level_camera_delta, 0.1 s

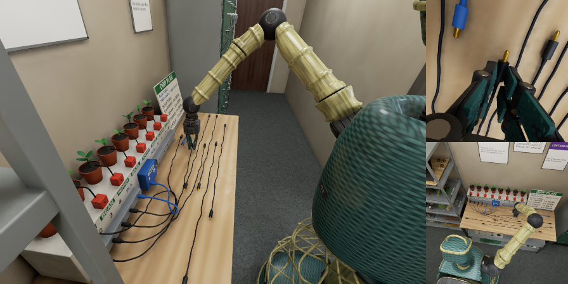R -92 604 877, 0 100 0, 100 0 -8, 12. Base. Camera 652, 2 55 83, 100 -3 0

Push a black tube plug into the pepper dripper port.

R498449493501497500488 B500500500
